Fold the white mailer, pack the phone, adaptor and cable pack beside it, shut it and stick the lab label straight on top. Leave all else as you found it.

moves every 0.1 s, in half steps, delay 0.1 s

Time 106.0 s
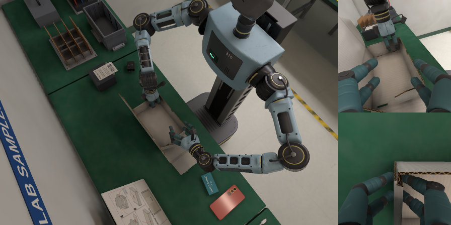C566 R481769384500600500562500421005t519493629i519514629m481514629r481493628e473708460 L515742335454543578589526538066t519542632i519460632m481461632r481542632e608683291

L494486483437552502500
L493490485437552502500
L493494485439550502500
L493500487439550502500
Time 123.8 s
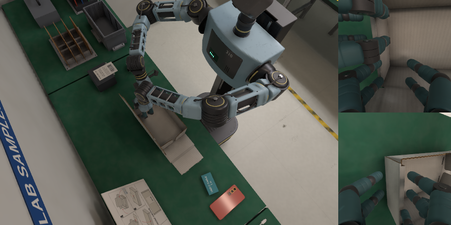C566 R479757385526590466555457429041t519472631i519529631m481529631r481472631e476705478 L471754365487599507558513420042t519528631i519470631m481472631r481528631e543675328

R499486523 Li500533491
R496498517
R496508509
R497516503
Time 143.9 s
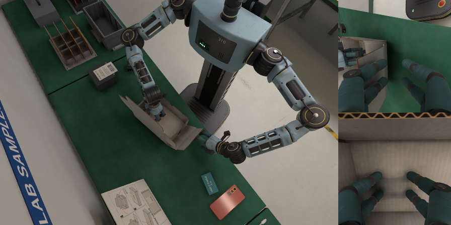C566 R486772366500600500574500433040t519471631i519528631m481528630r481471631e459710438 L542756328449573546554568451024t519520631i519480631m481480631r481520631e635685327

L430460563495500495500
L427470566492500492500
Rm500500501 L429484565489500488500
Ri500500501 L436496560484500483500i500499500
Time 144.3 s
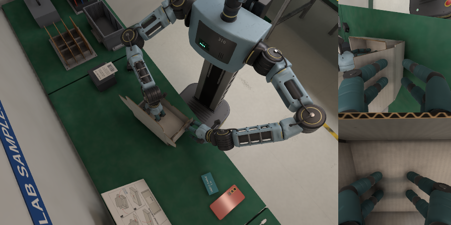C566 R486772367500600500574500433041t519472631i519528631m481528630r481472631e459710438 L530750338452576543557565449024t519520631i519480631m481480631r481520631e629681325

L450506548481500478500m500499500e408454484
L464510533475500473500
Rt499499501m500501501 L478514521470500468500
L485518514468500466500
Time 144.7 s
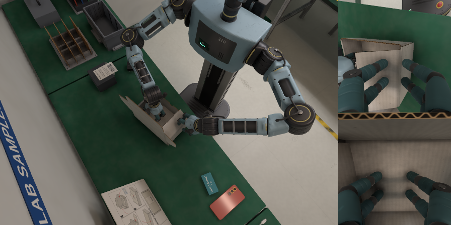C566 R486772366500600500574500433040t519471631i519528631m481528631r481471631e459710438 L523751345463586534564551442023t519520631i519481631m481481630r481520631e615674322

Ri500501501 L486522511467500464500i500497501m500497501
L488528509467500464500
L489532507467500464500
L491536506467500464500
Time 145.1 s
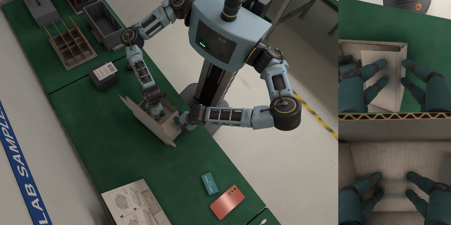C566 R486772367500600500574500433040t518472631i519528631m481528631r481472631e459710438 L521755346481597517572526435025t519520631i519479631m481480631r481520631e599666323

L493546506471500470500
Rt500498500 L495558505478500474500
Rm500501500 L498554502486500483500
L500536500i500501500
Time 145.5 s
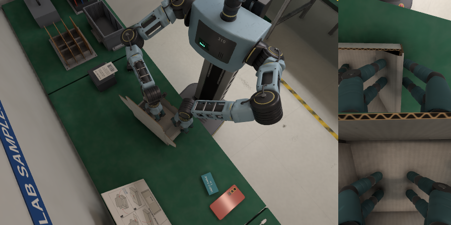C566 R486772367500600500574500433040t519472631i519529631m481528631r481472631e459710438 L520762347497600502574504433026t519521631i519478631m481478631r481520631e583663327

L500518500
Lm500501500
Rr500498501 Li500502500m500502500
hold
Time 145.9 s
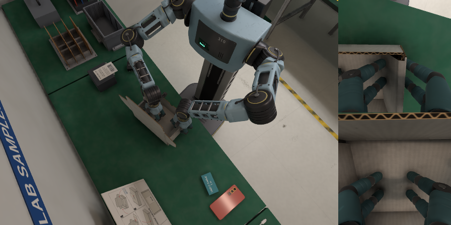C566 R486772367500600500574500433040t519472631i519529631m481528631r481472631e459710438 L521765347500600500574500433026t519521631i519478631m481478631r481520631e579665328

Lt500494500i500501500m500501500r500494500
L502502500
L503502497t500494498i500510497m500510497r500491497
Rt500498501 L503502497t500484493i500528488m500528488r500475488
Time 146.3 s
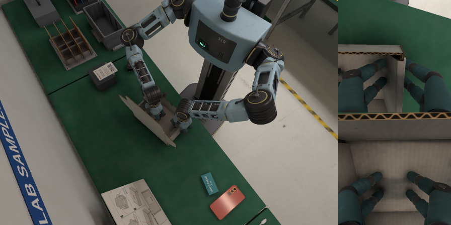C566 R486772367500600500574500433041t519472631i519528631m481528631r481472631e459710438 L521766347500600500574500433023t519518632i519478632m481478632r481518632e579665328

L505502497t500475486i500541475m500542475r500463476
L505498497t500473484i500541472m500541472r500460472
L505498497i500538475m500537475
L502494498t500476486i500529480m500529480r500463473
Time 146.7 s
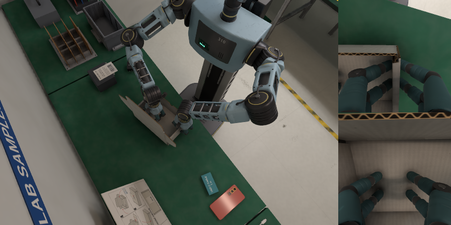C566 R486772367500600500574500433040t519472631i519528631m481528631r481472631e459710438 L522766346500600500574500433002t519511628i519493627m481493627r481511629e580665328

hold
L502498500
Rr500498501 L502504500
L502508500
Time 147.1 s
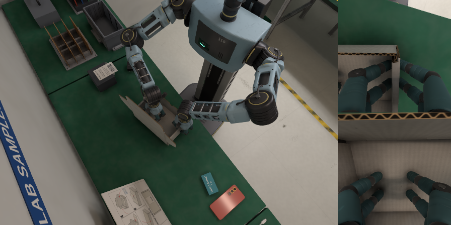C566 R486772367500600500574500433040t519472631i519528631m481528631r481472631e459710438 L522766346500600500574500433002t519510628i519492627m481492628r481510629e580665328

Rt500497501 L502512500
L502514500
L502518500
hold
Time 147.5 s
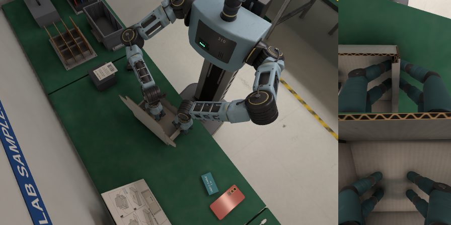C566 R486772367500600500574500433040t519472631i519529631m481529631r481472631e459710438 L522766346500600500574500433002t519510628i519492627m481492628r481510629e580665328

Lt500477487i500532477m500532477
L502516500500500498500
hold
Rt500497500
hold
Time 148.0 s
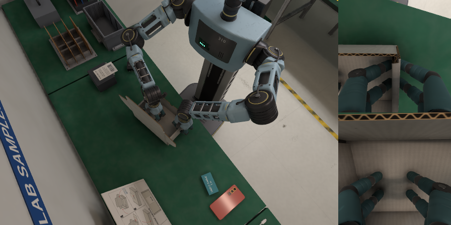C566 R486772367500600500574500433040t519472631i519528631m481529631r481472631e459710438 L522766346500600500574500433002t519510628i519492627m481492627r481510629e580665328

R500508502
R500492502
R506464492500500498500i500499500
R519428477495500495500t500501500i500499500m500499500r500497500
R529414458488500491500t500502500r500500499
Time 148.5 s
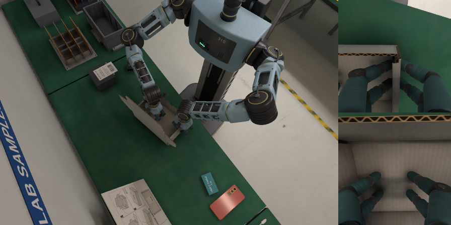C566 R486771367500600500574500433043t519469631i519529632m481529631r481471632e459710438 L522766346500600500574500433002t519511628i519492627m481492627r481510629e580665328

R533424445480498482500r500501499
R531442438473498473500
R530454434471498470500t500501500r500501500
R530462432468500468500
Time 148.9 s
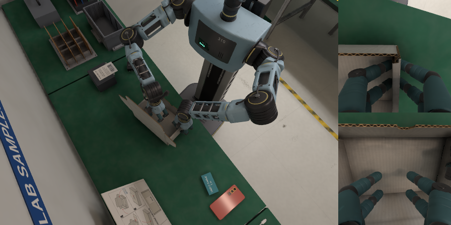C566 R491758359509599490574487434041t519471631i519528631m481528631r481471631e459707435 L522766346500600499574500433002t519511628i519492627m481492627r481510629e580665328

R529464430466500469500
R539478428469500472500
R556498420477500479500e529514465
R558518429484500485500
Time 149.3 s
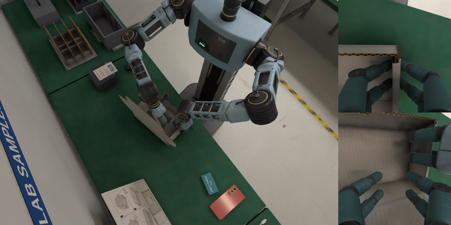C566 R496752347526593473570463438040t519472631i519528631m481528631r481471631e460709434 L522766346500600499574500433002t519511628i519492627m481492627r481510629e580665328

R541530454
R520532479 L502518500
R505532495
R498528500 L502520500
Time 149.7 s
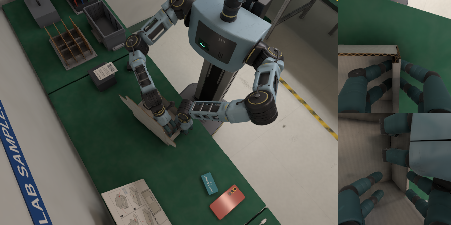C566 R504755338532589468567455441040t519472631i519528631m481528631r481471631e465711429 L522766346500600500574500433002t519511628i519492627m481492627r481510629e580665328

R497526503 L502522500
R498524502
hold
L502522500
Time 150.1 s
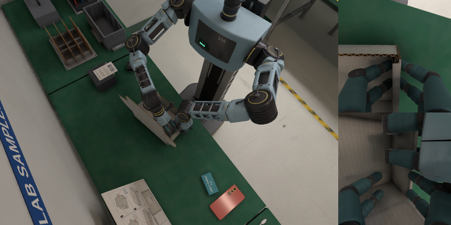C566 R503758338533588466567453442043t519472631i519531631m481530631r481471631e465713430 L522767346500600499574499433002t519511628i519492627m481492627r481510629e580666328

Ri500496500
Ri500495500
Ri500494500m500497500
Rm500496500
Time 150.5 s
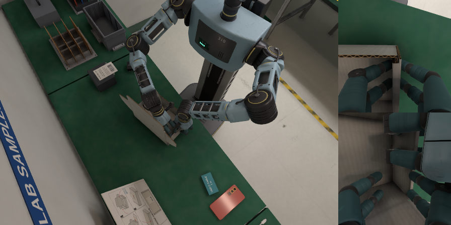C566 R503758338533588466566452442044t519472631i519532631m481530631r481471631e465713430 L522767346500600499574499433002t519510628i519492627m481492627r481510629e580666328

Ri500493501 Lt500479488i500529480m500530479r500467477
Ri500492501 L502516500t500490496i500515493m500515493r500483492
Rm500496500 L500510500t500501500i500499500m500499500r500501500
Ri500491501m500495500 L500508500t500503500i500498500m500498500r500503500
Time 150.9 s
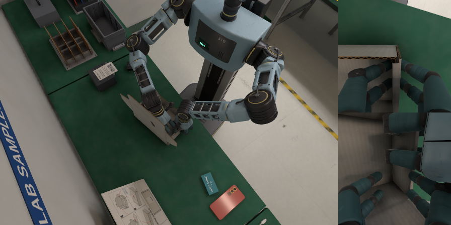C566 R503758338533588466566452442044t519472631i519531631m481530631r481471631e465713430 L522767346500600499574499433003t519511628i519492627m481492628r481511629e580666328

Ri500491500 Lt500504500i500496500m500496500r500504500
Ri500490500 Lt500513502i500486502m500485502r500513501
Ri500489500m500494499 L502498502t500516502i500483502m500483502r500516501
Ri500488499m500493499 L502472500502500502500t500512502i500486503m500487503r500512502
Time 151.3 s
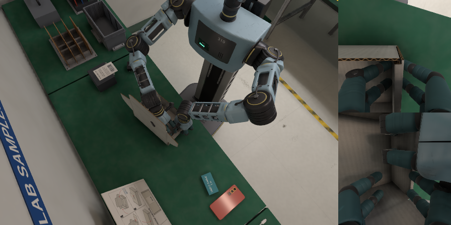C566 R503758338534588466566452442044t519472631i519532631m481530632r481471631e465713430 L522768346500600500574499433014t519517629i519486628m481486628r481517629e580666328

Ri500488499 L502436498503500505500t500504501m500493502r500506501
R500518500i500487499 L507420494509500510500m500496501
L512426491516500517500
Ri500487499m500494499 L520452487522500524500i500499500
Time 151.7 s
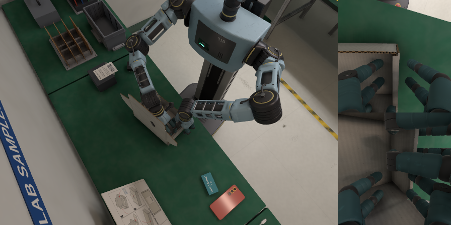C566 R503758338534588466566452442043t519472631i519531631m481529631r481471631e465713430 L522760346498600501574503433039t519528631i519473631m481473631r481528631e585662327

L523474483525500527500t500501500i500499500
Ri500487499m500494499 L525490482527500529500
Ri500486499 L525496482528500531500e605550484
L519506485522500524500e579556488
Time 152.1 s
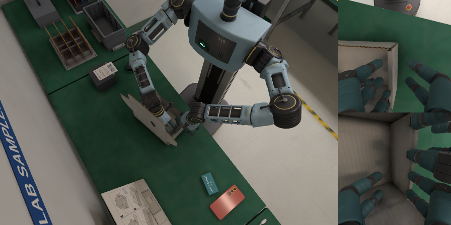C566 R503758338534588466566452442042t519472631i519530631m481528631r481471631e465713430 L525753344483598514572522435040t519528631i519472631m481472631r481528631e601664323

L513520493e545550492
L505528497
Ri500486499 L502530498
L502526498
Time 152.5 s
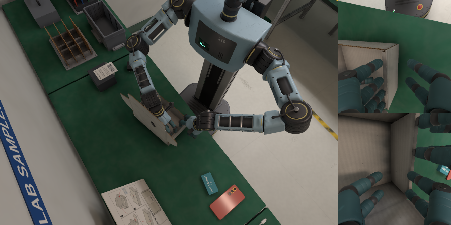C566 R504758338534588466566452442041t519472631i519529631m481528631r481471631e465713430 L528755342474594524569535437040t519529631i519472631m481472631r481528631e611672322

L503524497
Ri500486498m500496499 L503524497
Ri500485498m500501500 L503526497
Rm500504501 Lm500503500
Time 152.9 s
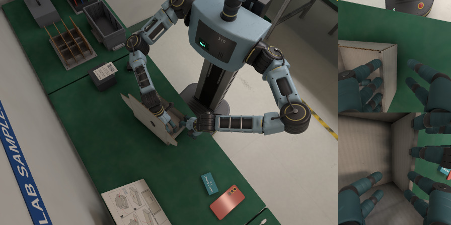C566 R503758338534588466566452442042t519472631i519530632m481524630r481471631e465713430 L528758342472593524569537437043t519529631i519469631m481469631r481528631e611674321

Li500504501m500505501
Li500506501
Ri500484497 Li500507501m500507501
Rm500502500 Lm500508500
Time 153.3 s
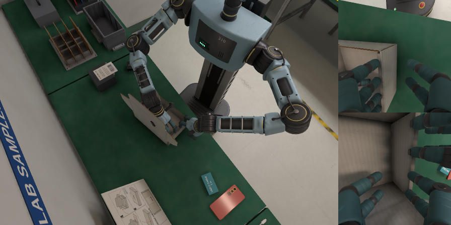C566 R503758338534588466566452442042t519472631i519530632m481527631r481471631e465713430 L528758342471592525568538438045t519529631i519468630m481468631r481528631e612674321

Li500508501m500509500
R500514500i500483497 L500518500i500509501
R502504500507498503500m500503500 L500504502m500510500
R502490500508498500500 L498490502i500510501
R500474502 L498474502m500509500
R492460510 L501460504i500508500m500508500
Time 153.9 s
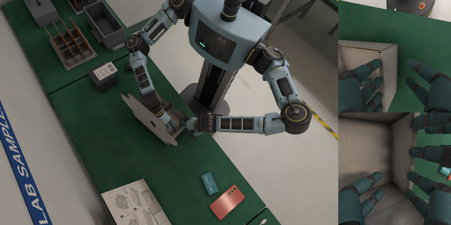C566 R504757338535588468566453441039t519472631i519527631m481527631r481471631e465713429 L528757342472593525569538438042t519529631i519471632m481471631r481528631e612674322

R476450528i500504500m500500501 L503446503m500504500
R458452551503500503500i500512502m500499500 L506440507495500495500i500497499m500497500
R448458579509500510500i500513502 L507436511483500481500i500495499m500494500
R443464601516500517500 L507434515472500467500i500494500e444430515
